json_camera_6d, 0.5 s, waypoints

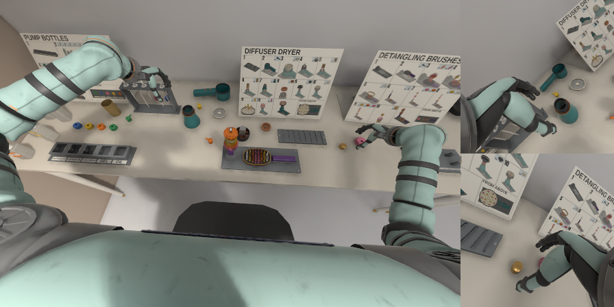R 531 -60 633, -22 38 90, 39 -81 44, 72, tips 13 -3 104, 18 81 105, 3 82 105. L -238 -224 554, 19 48 86, -17 88 -45, 61, tips 13 -3 105, 18 -76 105, 3 -76 105. Base. Camera 629, 0 -46 -89
{"right": {"position": [0.531, -0.060, 0.633], "rotation": [-0.894, -0.447, -0.023, 0.393, -0.807, 0.440], "gripper": 0.072, "thumb": [0.013, -0.003, 0.104], "index": [0.018, 0.081, 0.105], "middle": [0.003, 0.082, 0.105]}, "left": {"position": [-0.238, -0.224, 0.554], "rotation": [0.966, 0.062, -0.253, -0.173, 0.878, -0.447], "gripper": 0.061, "thumb": [0.013, -0.003, 0.105], "index": [0.018, -0.076, 0.105], "middle": [0.003, -0.076, 0.105]}, "base": [0.000, 0.000, 0.000]}

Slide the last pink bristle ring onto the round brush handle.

{"right": {"position": [0.622, -0.061, 0.685], "rotation": [-0.649, -0.745, 0.156, 0.750, -0.590, 0.301], "gripper": 0.072, "thumb": [0.013, -0.003, 0.104], "index": [0.018, 0.081, 0.105], "middle": [0.003, 0.081, 0.105]}, "left": {"position": [-0.238, -0.224, 0.554], "rotation": [0.966, 0.061, -0.253, -0.173, 0.877, -0.447], "gripper": 0.061, "thumb": [0.013, -0.003, 0.105], "index": [0.018, -0.076, 0.105], "middle": [0.003, -0.075, 0.105]}, "base": [0.000, 0.000, 0.000]}
